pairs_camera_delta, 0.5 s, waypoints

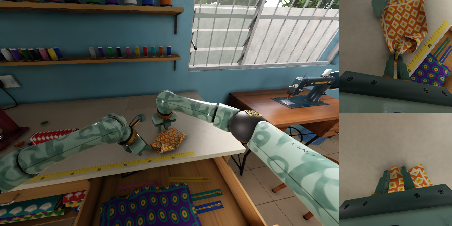R -35 86 618, -10 66 74, 91 -25 34, 29. L -96 153 502, 38 52 76, 64 44 -62, 8. Base. Head -10 35. Camera 586, 0 -82 -57

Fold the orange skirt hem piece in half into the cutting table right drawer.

R: position x=-1 y=+4 z=+5 grip=-3 | L: position x=+0 y=+0 z=+0 grip=-1 | head pan=-0.1 tilt=+0.0
